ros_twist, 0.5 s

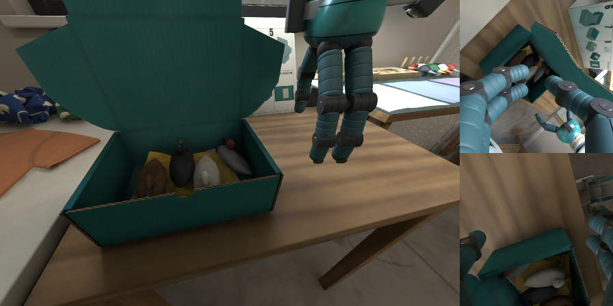R 360 -169 137, -3 -10 -100, -95 30 0, 110, tips 0 -64 146, 12 63 147, -12 63 147. L 415 219 273, 29 -50 -82, 69 -48 54, 17, tips 0 18 146, 12 -16 147, -12 -16 147. Base. Head -12 38. Camera 189 -18 237, 77 -16 -61, -21 -98 0

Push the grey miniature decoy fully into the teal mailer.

right_twist: {linear: {x: -0.009, y: 0.039, z: -0.015}, angular: {x: -0.05, y: 0.01, z: 0.19}}
right_gripper: {position: 0.112}
right_thumb: {thumb_x: 0.000, thumb_y: 0.000, thumb_z: 0.000}
right_index: {index_x: 0.000, index_y: 0.000, index_z: 0.000}
right_middle: {middle_x: 0.000, middle_y: 0.000, middle_z: 0.000}
left_twist: {linear: {x: 0.035, y: -0.025, z: 0.023}, angular: {x: -0.40, y: 0.39, z: 0.17}}
left_gripper: {position: 0.013}
left_thumb: {thumb_x: 0.000, thumb_y: 0.000, thumb_z: 0.000}
left_index: {index_x: 0.000, index_y: 0.002, index_z: -0.001}
left_middle: {middle_x: 0.000, middle_y: 0.000, middle_z: 0.000}
cmd_vel: {linear: {x: 0.000, y: 0.000}, angular: {z: 0.000}}
head: {pan: 0.00, tilt: 0.00}
